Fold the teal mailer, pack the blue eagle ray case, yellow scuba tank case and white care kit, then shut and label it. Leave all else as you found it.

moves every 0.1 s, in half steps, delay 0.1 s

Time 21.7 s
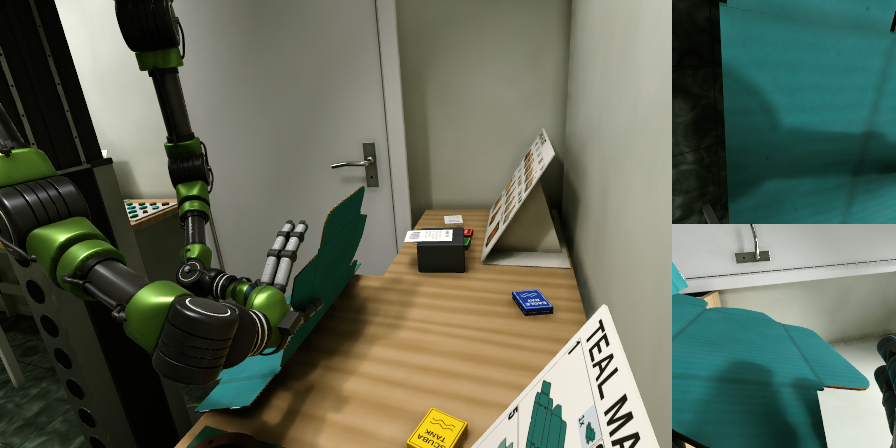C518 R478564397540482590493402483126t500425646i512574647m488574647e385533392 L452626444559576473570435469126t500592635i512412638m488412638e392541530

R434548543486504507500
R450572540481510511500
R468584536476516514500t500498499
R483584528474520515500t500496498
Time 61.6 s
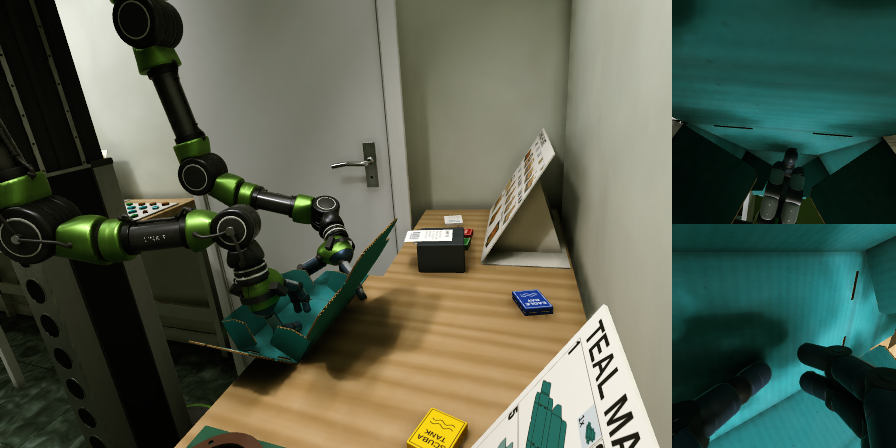C518 R469606428539580546527442577019t500482645i512518647m488518647e366541415 L478608452461558429588500452126t500603627i512397629m488397629e407541514

L498482501
R494522496
L499496498
hold
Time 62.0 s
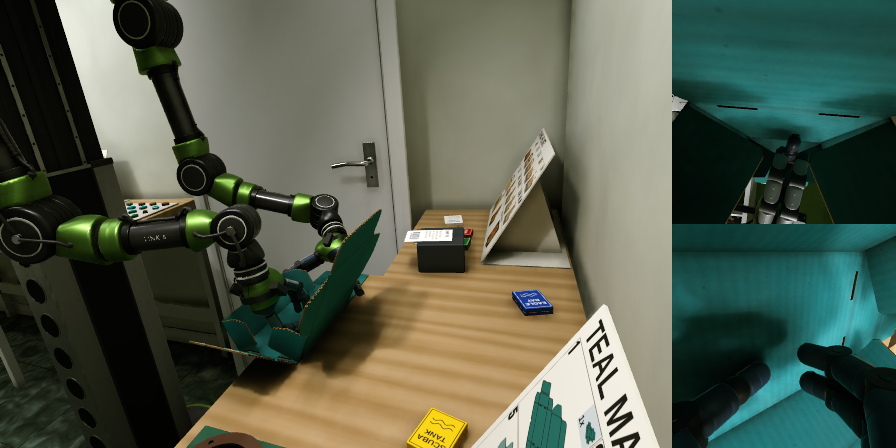C518 R469606428539580546527442577020t500481645i512518647m488518647e366541415 L477605451460555427588500452126t500603627i512397629m488397629e406541515

hold
hold
Li500510506
Li500514508
hold
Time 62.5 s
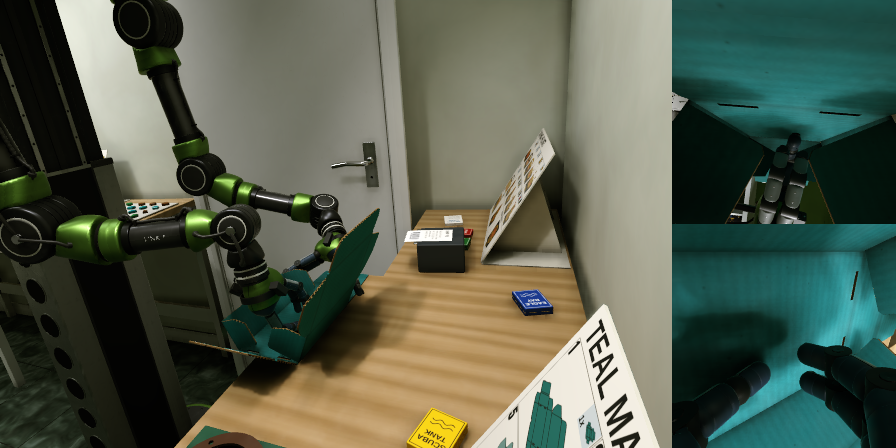C518 R469606428539580546527442577020t500481645i512518647m488518647e366541415 L477605451460555427588500452126t500603627i512400631m488397629e406541515

Li500510507
Li500512508
Li500512508
Li500509505
